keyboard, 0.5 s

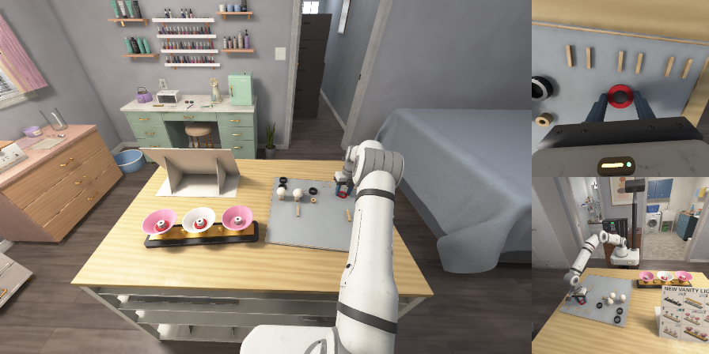R 378 672 702, 0 100 0, 100 0 7, 47. Base. Camera 1514, 0 63 78, 100 0 0

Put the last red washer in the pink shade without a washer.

> a8 r36 s3 x4
